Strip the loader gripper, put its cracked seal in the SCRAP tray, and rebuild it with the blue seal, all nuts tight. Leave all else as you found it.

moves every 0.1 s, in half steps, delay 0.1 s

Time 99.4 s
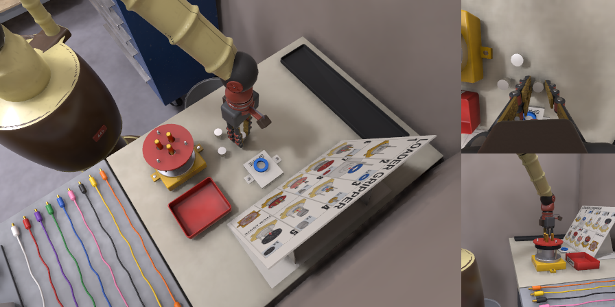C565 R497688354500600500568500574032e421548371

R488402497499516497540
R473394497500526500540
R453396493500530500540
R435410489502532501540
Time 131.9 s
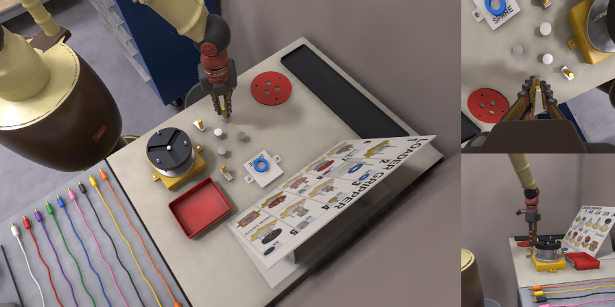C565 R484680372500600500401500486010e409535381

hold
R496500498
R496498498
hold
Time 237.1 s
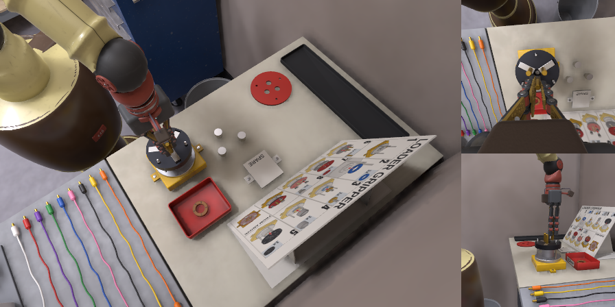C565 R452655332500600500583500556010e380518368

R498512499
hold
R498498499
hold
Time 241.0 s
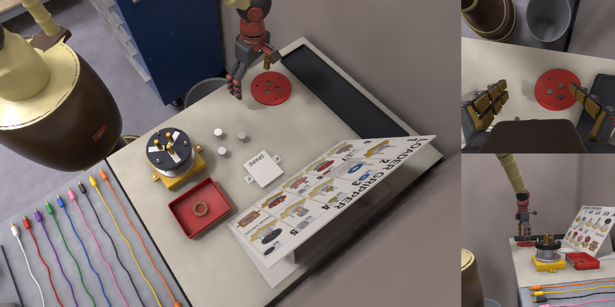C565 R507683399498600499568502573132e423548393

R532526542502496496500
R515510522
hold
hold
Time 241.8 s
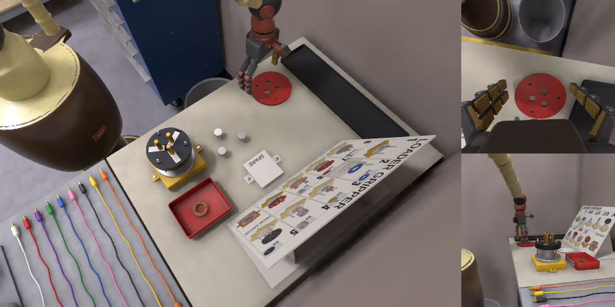C565 R514688407500600500567500574132e429556398

hold
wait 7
R496494498
hold
hold
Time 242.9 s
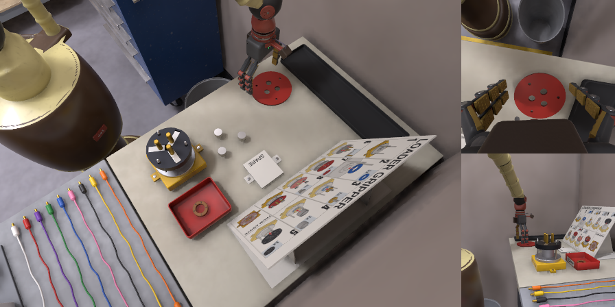C565 R514688407500600500567500574132e429556398

hold
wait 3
R496510500
R496522500
R496526500
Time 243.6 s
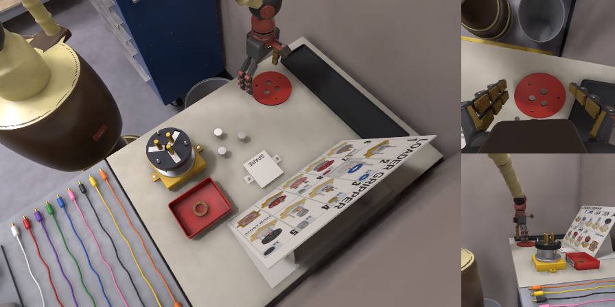C565 R514688407500600500567500574132e429556398

R500518500
R496516500
R496514498
R502508496
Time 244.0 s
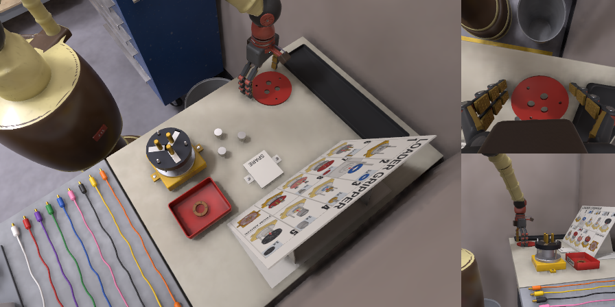C565 R514694407500600500567500574132e431559398

R508500492
R509496489
R509496489
R508496492
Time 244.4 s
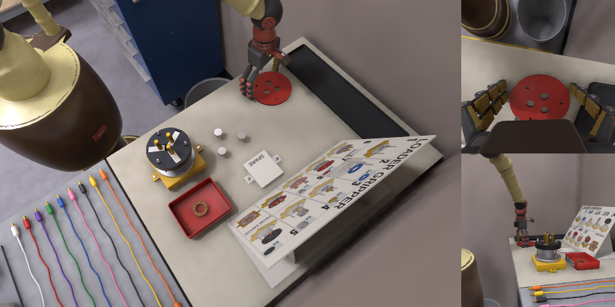C565 R515695406500600500567500574132e432561398

R505496493
hold
hold
R498496499500500500490
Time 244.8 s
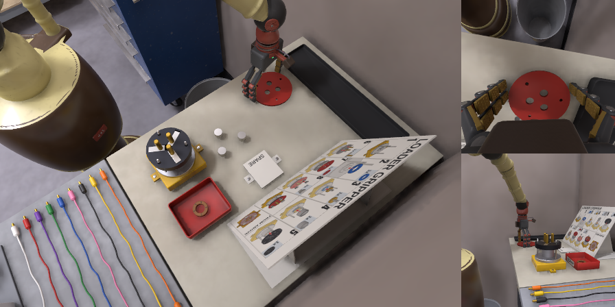C565 R517695405500600500567500574132e433562397

hold
hold
hold
hold
hold
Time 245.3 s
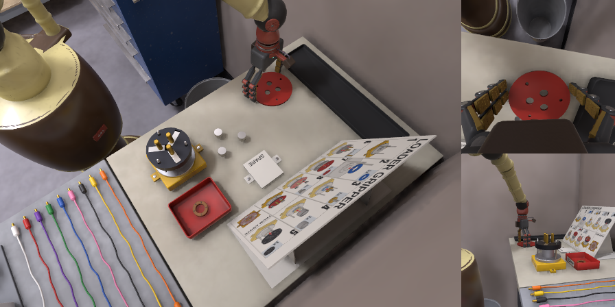C565 R517695405499600500567501574131e433562397

hold
hold
R496498500
hold
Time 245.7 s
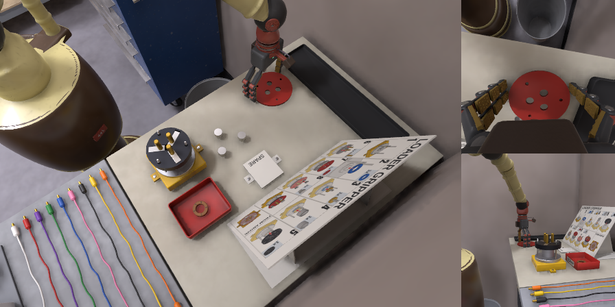C565 R517695405500600500567501574131e433562397

hold
R496478498
R498456499
R501422498
R496400498
R496386498
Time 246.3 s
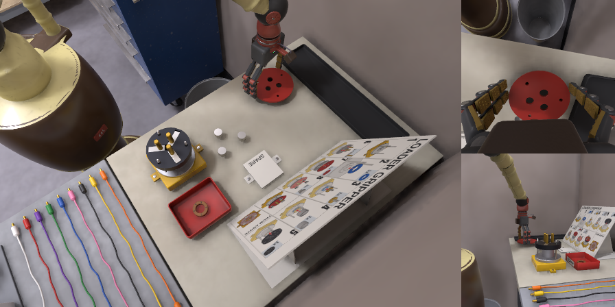C565 R517688405499600500567501574131e431558397

R498382499
R498386499
R498392499
R498410499
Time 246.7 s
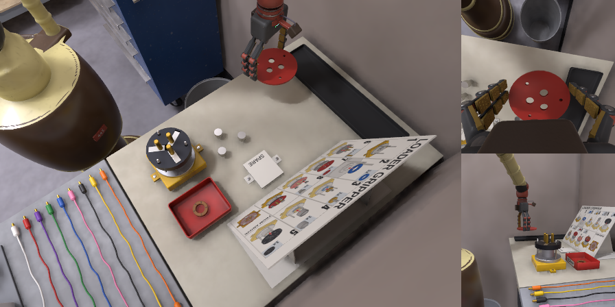C565 R517665405500600500567500574131e424546396

R498430499
R496460498
hold
hold
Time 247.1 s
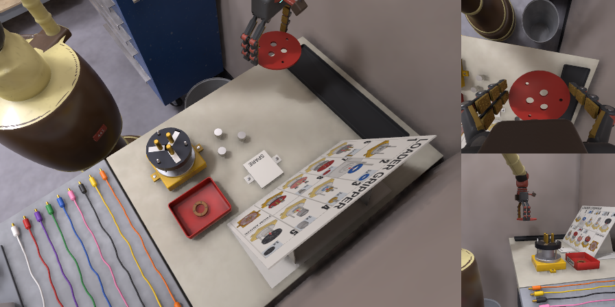C565 R517651405499600500567500574131e420541396

hold
R483494488501504498500
R466494472501508498500
R446494453501516498500
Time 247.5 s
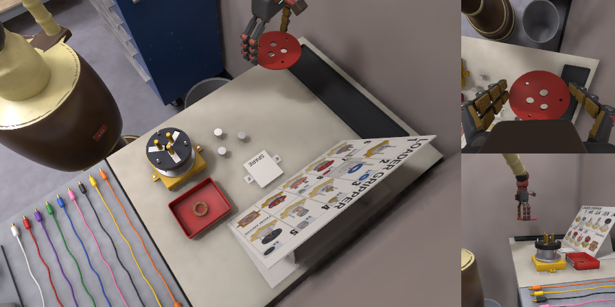C565 R516652404499600500568500574131e419540396

R433492438498520499500
R421496431500522500500
R418496427499524502500
R416496427499524502500
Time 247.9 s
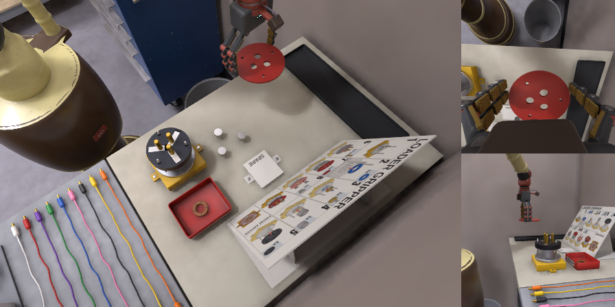C565 R504652393501600501577499564131e410532390

R419496426497524501500
R419496426497524501500
R416496427499524502500
R416494427499524502500
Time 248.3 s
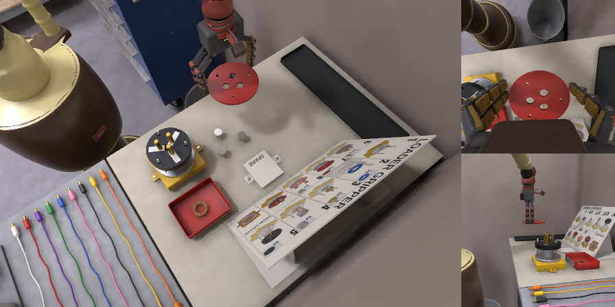C565 R487652378501600500587499550131e398525384

R417496425499524502500
R417496425499526502500
R417496425497526501500
R416496427497524501500
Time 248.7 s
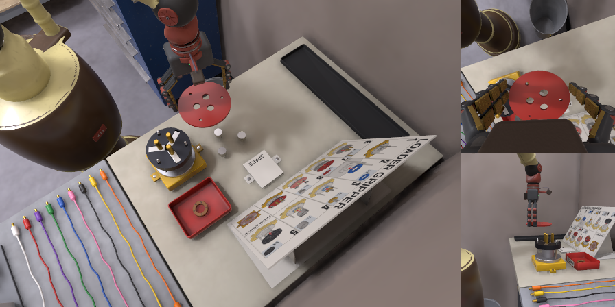C565 R470652362501600501594499533131e387519379

R418498427497522501500
R428500434499520502500
R441506446499518502500
R461516464497512501500
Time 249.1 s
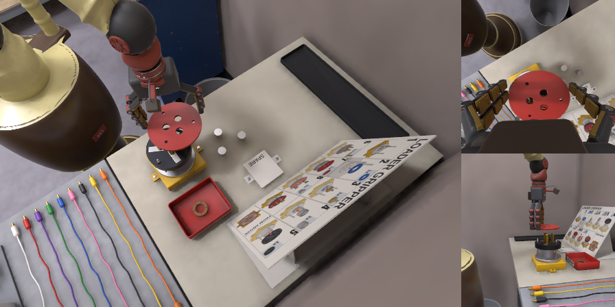C565 R453652348501600501599499517131e377516375

R480524480497506501500
R492526494
R498524499
R498520499
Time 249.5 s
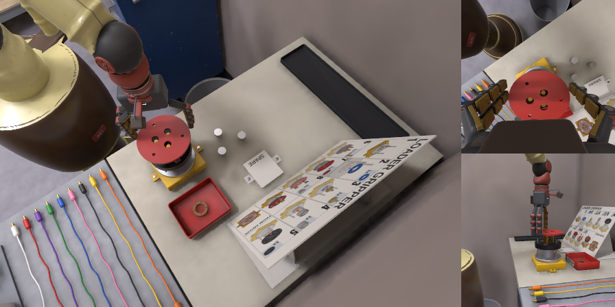C565 R448658343500600500599500511131e377517373

R496518498
R496508498
hold
hold
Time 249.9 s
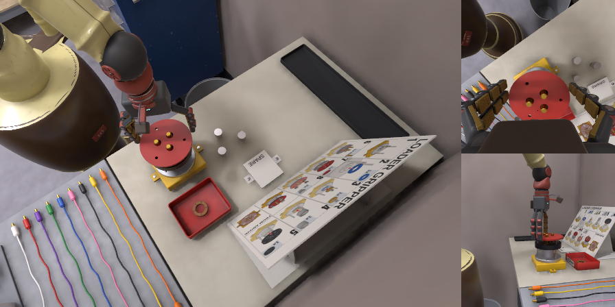C565 R448662343500600500599500511131e379519372

hold
hold
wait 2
R496498498
R496502498
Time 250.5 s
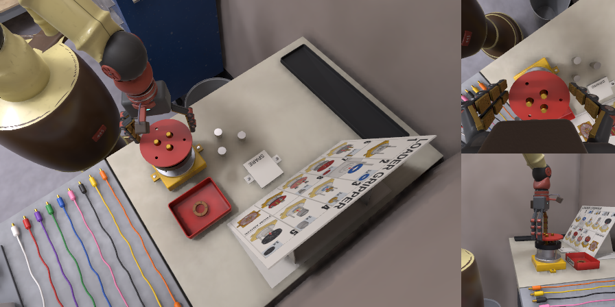C565 R448662343500600500599500511131e379519372

R496506500
R498508499
R498504499
R497500501500500500500
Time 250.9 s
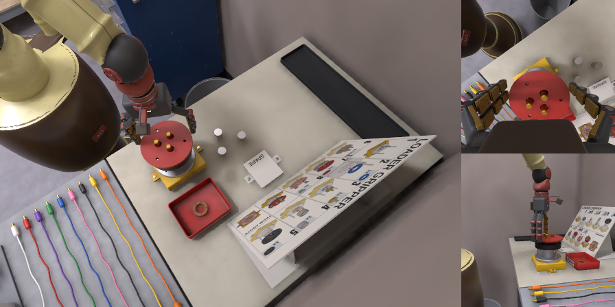C565 R448664343500600500599500511131e380519371

hold
hold
R496504500
R496512498
R498516499
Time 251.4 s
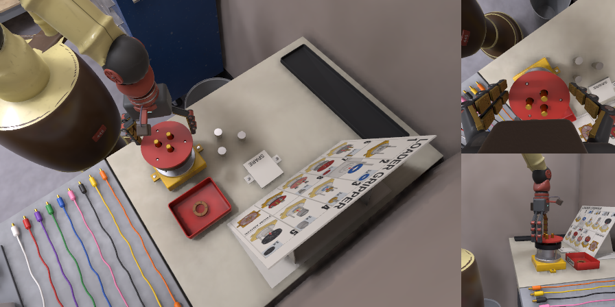C565 R448665343500600500599500511131e381520371

R498512499
R497506501
hold
hold
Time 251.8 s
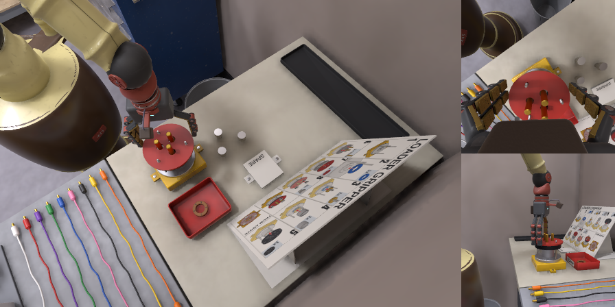C565 R448668343499600500599501511131e383521370

R497500501501500498510
hold
R496500505
R496500514
R495498517
hold
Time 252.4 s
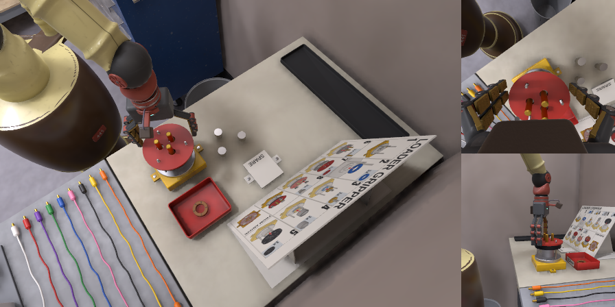C565 R448668344500600500599500511132e383521371

hold
hold
hold
R498498499
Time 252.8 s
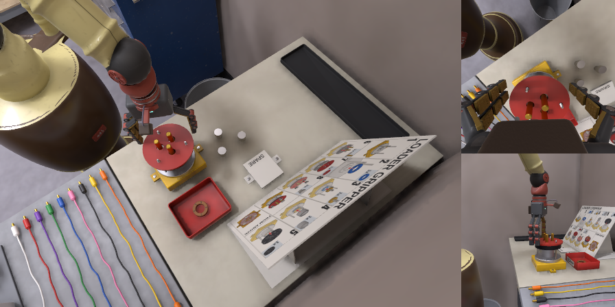C565 R448668346500600500599500511132e382521371

hold
hold
hold
R498468499500496500500
R498438499500490500460
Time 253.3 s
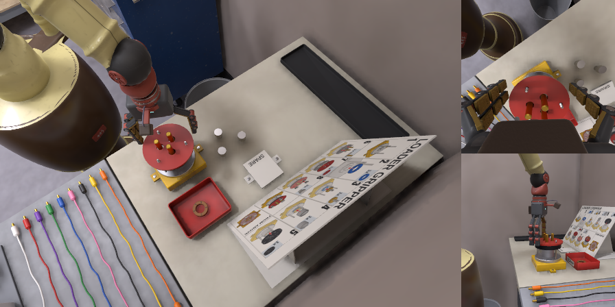C565 R448668346500600500599500511132e382521371

R502412501500482500460
R504408502500478500460
R521420502500478500500
R534444506501480503460
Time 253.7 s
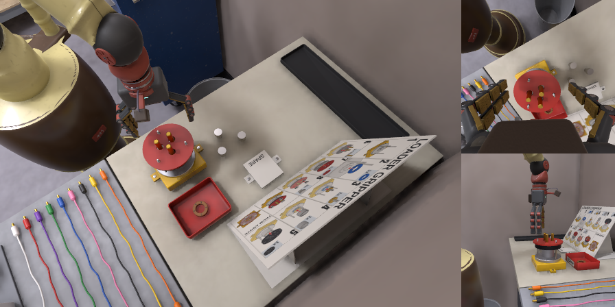C565 R449653346500600500598500522128e374515375

R553476508501482503460
R570498511500480500460
R581522515500476500460
R589536517501474498460
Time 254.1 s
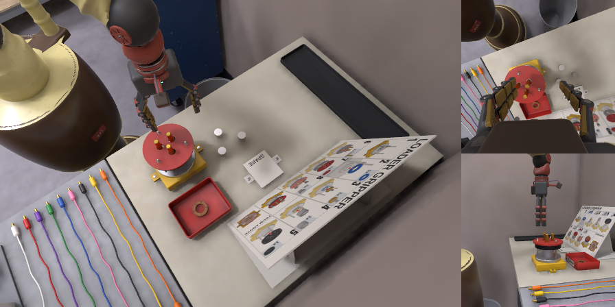C565 R459647348499600500593501536094e379516375

R592544518501472498460
R593546516501470498460
R592550518501470498466
R587556516500472496500
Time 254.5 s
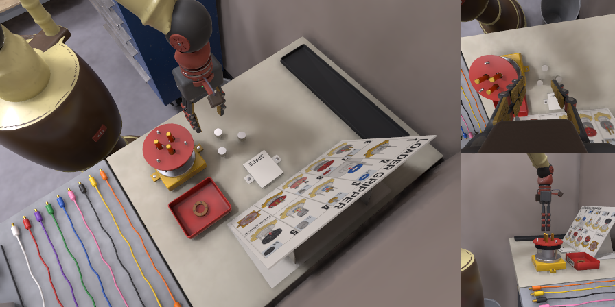C565 R479655351498600500584501554057e397525373

R572566514500472496500
R554572510500474496500
R533568505501478498500
R514552502501484498500
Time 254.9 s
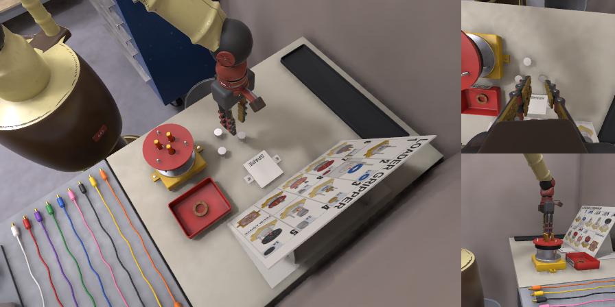C565 R495669354499600500572501570032e412537372

R503528499
R498508499500498496500
hold
hold
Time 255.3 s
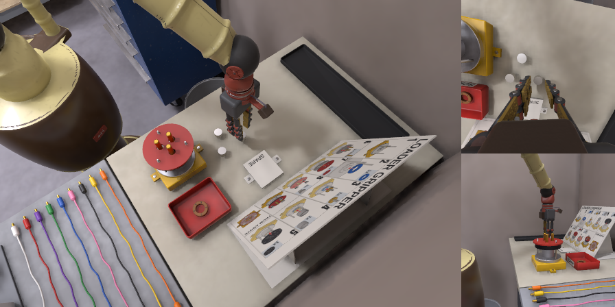C565 R497677354499600500566500575032e416542372

R498498499500500500500
hold
hold
hold
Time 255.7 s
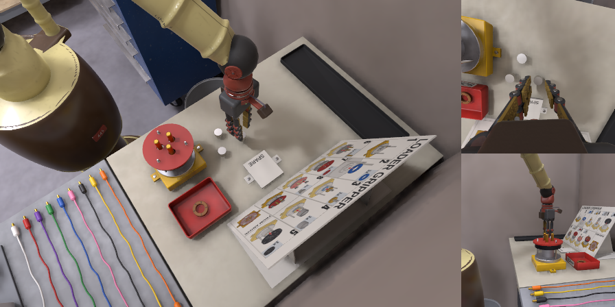C565 R497677354500600500566500575032e416542372

R499514497
R502530496
R501536498
R501526498
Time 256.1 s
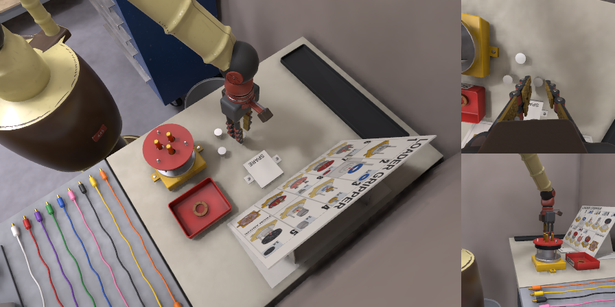C565 R498682354499600500566500575032e418544371

R496520498
R496516498
hold
R497500501
